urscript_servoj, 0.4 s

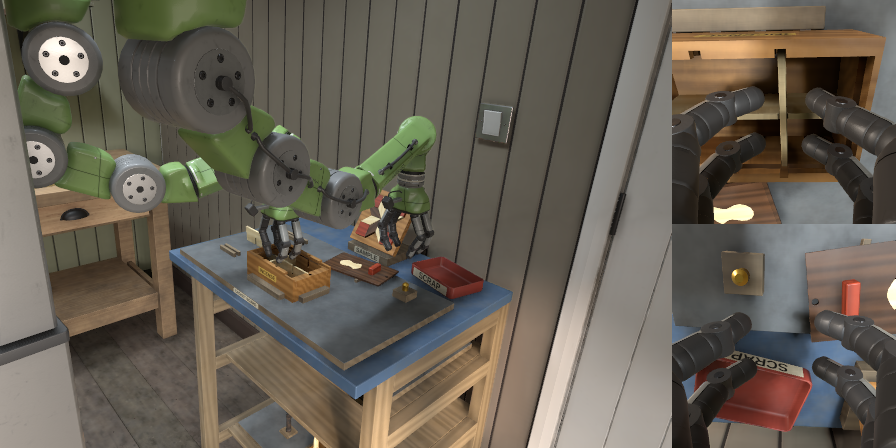R joints -6 44 7 58 125 140 40, 650 -134 919, 0 0 -100, -3 100 0, 41, tips 18 -29 147, 18 29 147, -18 29 147, -18 -29 147. L joints -16 -22 77 52 131 135 50, 467 87 880, 0 -1 -100, 10 99 -1, 27, tips 19 22 147, 18 -21 147, -18 -21 147, -18 22 146. Torso joints 718. Base. Camera -212 -707 1347, 69 63 -35, 69 -72 5
servoj([-0.1127, 0.7738, 0.1187, 1.0134, 2.1902, 2.4514, 0.7021]) # right
rq_move(171) # right
set_thumb([0.018, -0.029, 0.147]) # right
set_index([0.018, 0.029, 0.147]) # right
set_middle([-0.018, 0.029, 0.147]) # right
set_ring([-0.018, -0.029, 0.147]) # right
servoj([-0.2725, -0.3858, 1.3443, 0.9011, 2.2809, 2.3492, 0.8685]) # left
rq_move(201) # left
set_thumb([0.019, 0.022, 0.147]) # left
set_index([0.018, -0.021, 0.147]) # left
set_middle([-0.018, -0.021, 0.147]) # left
set_ring([-0.018, 0.022, 0.146]) # left
set_torso([0.718])
set_base([0.000, 0.000, 0.0000])

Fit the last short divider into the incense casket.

servoj([-0.1131, 0.7758, 0.1170, 1.0115, 2.1918, 2.4488, 0.7043]) # right
rq_move(170) # right
set_thumb([0.018, -0.029, 0.146]) # right
servoj([-0.1612, -0.3774, 1.4882, 0.7571, 2.2598, 2.3774, 0.3417]) # left
rq_move(198) # left
set_index([0.018, -0.022, 0.147]) # left
set_middle([-0.018, -0.022, 0.147]) # left
